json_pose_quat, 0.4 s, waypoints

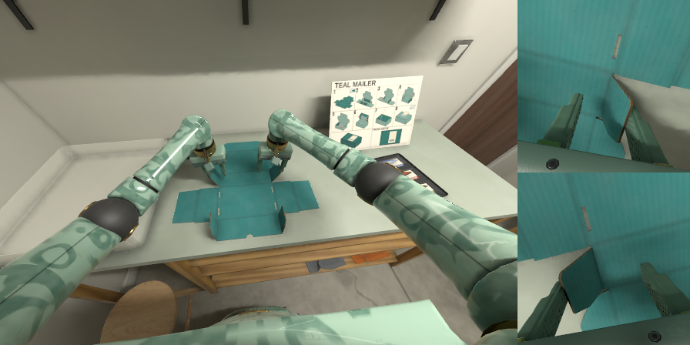R 577 -99 57, 6 10 -99, -1 99 10, 80. L 574 106 56, 5 -9 -99, 0 100 -9, 46. Base. Head -6 49. Camera 131 -8 549, 66 -7 -75, -10 -99 0
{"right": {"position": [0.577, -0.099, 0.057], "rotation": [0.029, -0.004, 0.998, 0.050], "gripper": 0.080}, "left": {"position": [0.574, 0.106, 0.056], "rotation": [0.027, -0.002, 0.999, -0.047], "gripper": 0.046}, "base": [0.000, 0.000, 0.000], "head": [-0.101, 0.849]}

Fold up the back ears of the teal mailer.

{"right": {"position": [0.577, -0.083, 0.055], "rotation": [0.027, -0.010, 0.990, 0.140], "gripper": 0.009}, "left": {"position": [0.574, 0.089, 0.053], "rotation": [0.027, 0.000, 0.990, -0.137], "gripper": 0.009}}
